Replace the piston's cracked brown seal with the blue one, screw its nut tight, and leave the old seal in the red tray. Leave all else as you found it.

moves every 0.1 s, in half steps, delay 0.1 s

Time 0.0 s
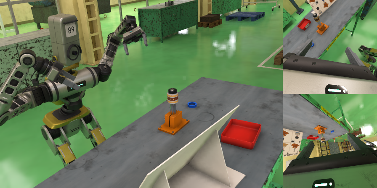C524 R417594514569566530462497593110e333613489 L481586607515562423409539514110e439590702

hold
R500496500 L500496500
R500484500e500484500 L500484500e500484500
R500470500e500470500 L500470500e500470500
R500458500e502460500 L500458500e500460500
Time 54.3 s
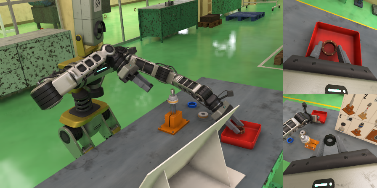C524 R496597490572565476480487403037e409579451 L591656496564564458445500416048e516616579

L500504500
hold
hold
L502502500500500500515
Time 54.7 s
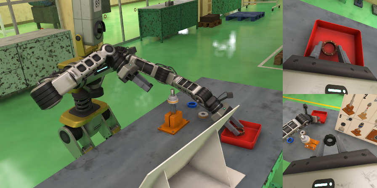C524 R496596490572565476480487403037e409579451 L590657495564564458445500416048e515616579

hold
hold
hold
L498496500
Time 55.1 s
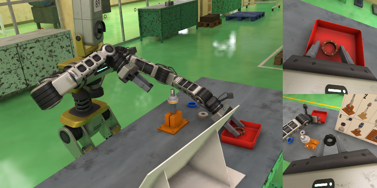C524 R496597490572565476480487403037e409579451 L591658495564564458445500416063e515616578

L498486502
L496472504
L494452504
L488440510500500500509
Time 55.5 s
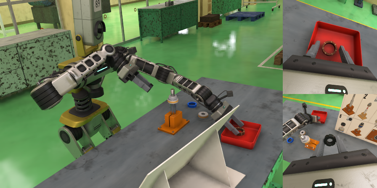C524 R496596490572565476480487403037e409579451 L590654496564564458445500416063e517616580

L478444534500502502500
L466454558500504502500
L458478578500506502500
L452502590500508502500
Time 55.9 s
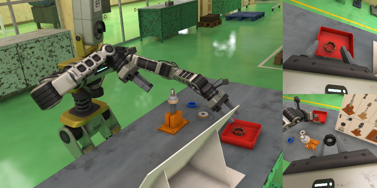C524 R496596490572565477480487403037e409579451 L584641505563564456443499418072e524616599

L453514594502508502500
L453514596502508500500
L451514594500508502500
L451516596500508502500
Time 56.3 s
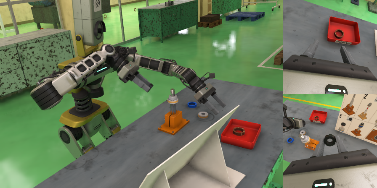C524 R496597490572565477480487403037e409579451 L575643523561565453439500421072e525620618

L451516596502508502500
L451514594502508502500
L451514594502508502500
L453514596502508502500
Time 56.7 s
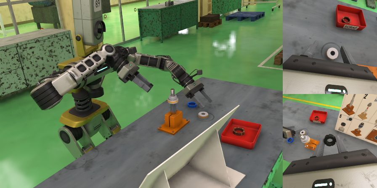C524 R496597490572565477480487403037e409579451 L562646546557565450434500425072e518618648

L453514594500508502500
L452512590500508502500
L458512576500508502500
L470510558
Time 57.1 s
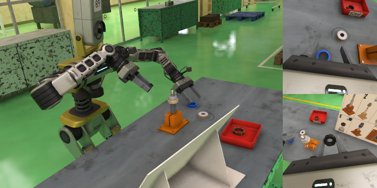C524 R496596490572565477480487403037e409579451 L553648564554566447430500428072e510610664

L484506532502502502500
L494502510
hold
hold
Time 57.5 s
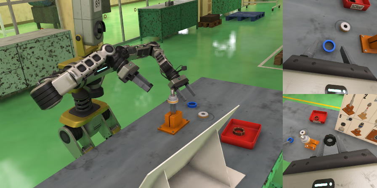C524 R496596490572565476480487403037e409579451 L549650572552567447429499430072e504603671

hold
hold
L510524488
L520546478
L516544482
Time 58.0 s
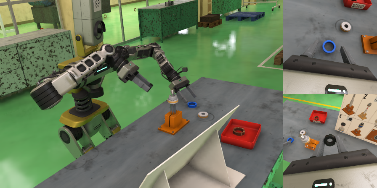C524 R496596490572565476480487403037e409579451 L550653571552567447429499430072e505605670

L506528492
L500514498
hold
hold
